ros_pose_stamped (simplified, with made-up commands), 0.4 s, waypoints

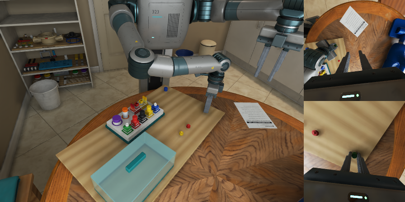R 478 164 788, 0 0 -100, -86 50 0, 21. L 615 272 1055, 0 0 -100, 77 64 0, 36. Camera 1129 -252 1382, -78 15 -61, 17 99 3
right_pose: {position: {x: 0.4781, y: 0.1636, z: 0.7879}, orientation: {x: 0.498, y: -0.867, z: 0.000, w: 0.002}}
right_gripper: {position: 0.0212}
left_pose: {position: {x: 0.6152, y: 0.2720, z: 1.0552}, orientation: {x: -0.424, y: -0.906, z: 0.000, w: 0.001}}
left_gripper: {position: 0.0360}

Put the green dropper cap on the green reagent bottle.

right_pose: {position: {x: 0.4811, y: 0.1528, z: 0.7969}, orientation: {x: 0.532, y: -0.847, z: 0.001, w: 0.003}}
right_gripper: {position: 0.0099}
